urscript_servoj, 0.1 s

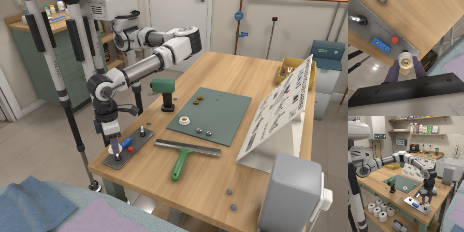R joints 9 99 95 106 82 82 16, 477 -431 73, 0 0 -100, 78 -63 0, 36. Torso joints 663. Base. Camera 964 -861 628, -41 70 -58, 88 48 -3
servoj([0.1510, 1.7362, 1.6647, 1.8422, 1.4362, 1.4343, 0.2712])
rq_move(173)
set_torso([0.663])
set_base([0.000, 0.000, 0.0000])

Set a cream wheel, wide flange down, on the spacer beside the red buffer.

servoj([0.1461, 1.7342, 1.6677, 1.8470, 1.4397, 1.4314, 0.2716])
rq_move(254)
set_base([0.000, 0.000, -0.0001])
